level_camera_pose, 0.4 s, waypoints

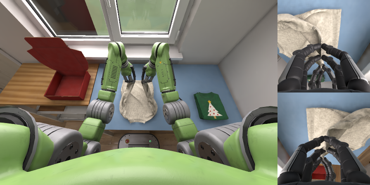R 46 597 421, -25 97 0, 13 3 -99, 0, tips 19 -4 146, 18 5 148, -18 15 146, -18 0 146. L -49 598 426, 26 97 0, 14 -4 99, 0, tips 19 0 145, 18 -14 146, -18 -15 146, -18 0 146. Base. Head 0 62. Camera 737, 0 88 47, 100 0 0
R512649355475597500513503401000t500500500i500500500m500500500r500500500 L488649357526597500514496599000t500500500i500500500m500500500r500500500 B500500500 E500500

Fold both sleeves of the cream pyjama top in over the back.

R511657360473596500515504401000t500530479i500454464m500458473r500540467 L489658362526597500514496599000t500474481i500542473m500543472r500460467
